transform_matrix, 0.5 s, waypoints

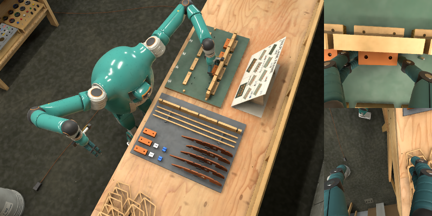R 226 -455 236, 4 3 -100, 98 18 5, 126, tips 0 -75 146, 12 74 147, -12 74 147. L 344 453 44, 24 9 -97, 32 -95 -1, 78, tips 0 49 145, 12 -46 147, -12 -46 147. Base. Camera 930 -514 1681, -35 29 -89, 72 69 -6
right matrix: -0.180 0.983 0.042 0.226 0.984 0.179 0.026 -0.455 0.018 0.046 -0.999 0.236; gripper: 0.126; thumb: 0.000 -0.075 0.146; index: 0.012 0.074 0.147; middle: -0.012 0.074 0.147
left matrix: 0.918 0.317 0.237 0.344 0.305 -0.948 0.087 0.453 0.252 -0.008 -0.968 0.044; gripper: 0.078; thumb: 0.000 0.049 0.145; index: 0.012 -0.046 0.147; middle: -0.012 -0.046 0.147
base: 0.000 0.000 0.000

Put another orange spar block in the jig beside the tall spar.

right matrix: -0.180 0.983 0.042 0.225 0.984 0.179 0.026 -0.455 0.018 0.047 -0.999 0.236
left matrix: 0.869 0.440 0.226 0.358 0.424 -0.898 0.117 0.401 0.254 -0.006 -0.967 0.091; gripper: 0.088; thumb: 0.000 0.052 0.145; index: 0.012 -0.052 0.147; middle: -0.012 -0.052 0.147
